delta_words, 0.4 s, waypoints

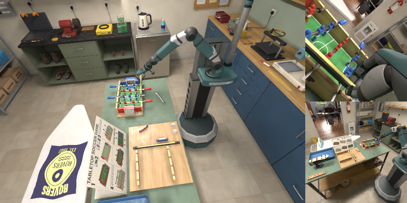R -153 926 1133, -8 99 11, -100 -7 -7, 9, tips 15 34 125, 21 58 125, 5 58 126. Base. Camera 1053, -3 74 68, 100 4 0

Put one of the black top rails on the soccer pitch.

R right 3 down 3 near 63 tipnear 4 ccw 1 close 9t502517494i499490497m500494497 B500500500
